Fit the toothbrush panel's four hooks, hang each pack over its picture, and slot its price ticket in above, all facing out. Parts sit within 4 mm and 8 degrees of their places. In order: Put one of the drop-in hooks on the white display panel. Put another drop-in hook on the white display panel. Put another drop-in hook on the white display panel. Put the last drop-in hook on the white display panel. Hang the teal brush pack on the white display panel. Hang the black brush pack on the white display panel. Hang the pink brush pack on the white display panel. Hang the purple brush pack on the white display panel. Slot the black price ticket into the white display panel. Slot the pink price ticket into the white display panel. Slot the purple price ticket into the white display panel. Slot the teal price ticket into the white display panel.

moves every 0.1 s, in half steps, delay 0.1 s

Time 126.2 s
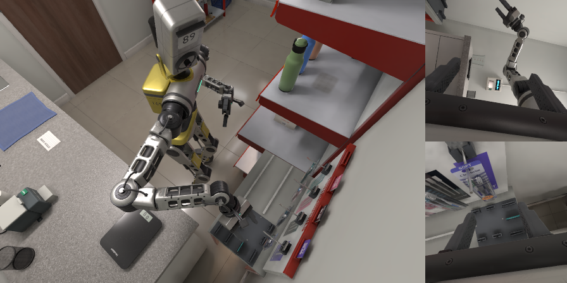C559 R522708276546579459434500425068e425656297 L506713412487487402502401513110e458723512

R477608494497496497500
R482610490497494497500
R491612482497494497500
R496610480499496497500
R502602480499496497500
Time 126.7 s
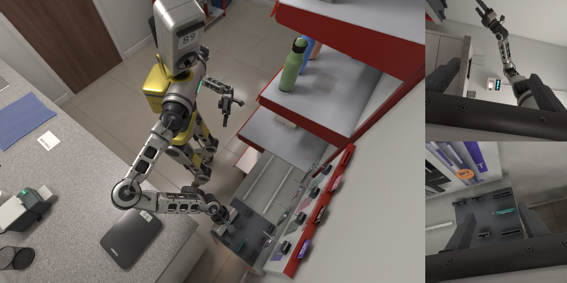C559 R517738273551576459437500422068e430658296 L506713412487487402502401513110e458723512

R504592480497496497500
R505570485
R508546490
R506522496
hold
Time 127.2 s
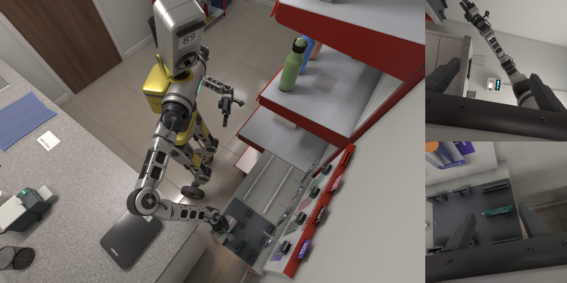C559 R519757269553575459439500421068e439664293 L506713412487487402502401512110e458723512

hold
hold
hold
R503510497
R506524494
R509538492500498500500
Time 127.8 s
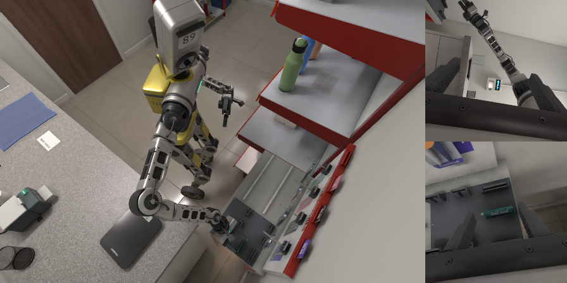C559 R519758269553574459439500421068e441666293 L506713412487487402502401513110e458723512

R508542490
R507538492
R506528496
R505514497
hold
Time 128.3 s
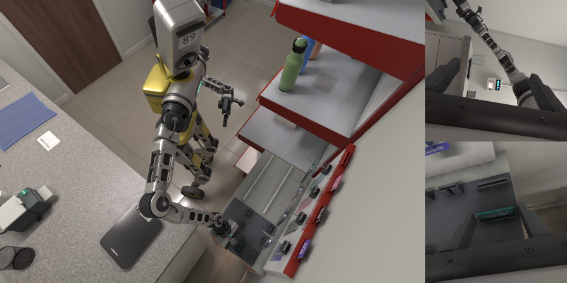C559 R521767267553574459440500420068e447670293 L506713412488487402502401513110e458723512

hold
R499500502500500500484
hold
hold
hold
